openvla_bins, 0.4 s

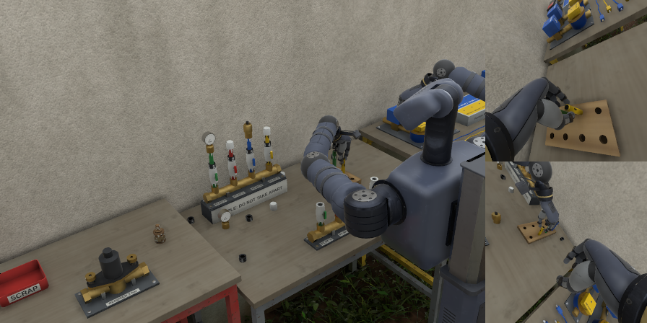R 618 -164 2009, 7 86 50, -88 -19 45, 17, tips 15 25 125, 15 70 125, 7 43 74, -10 41 66, -22 39 60. L 395 -9 2107, 8 86 50, -54 46 -70, 8, tips 15 -30 124, 15 -63 126, 7 -43 74, -10 -40 66, -22 -39 60. Base. Camera 1173, -8 -86 -50

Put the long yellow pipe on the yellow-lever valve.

128 128 128 128 128 128 45 128 128 128 128 128 128 128 128 128 128 128 128 128 128 128 128 130 129 128 128 128 1 128 126 128 129 133 128 128 128 128 128 128 128 128 128 128 128 128 128
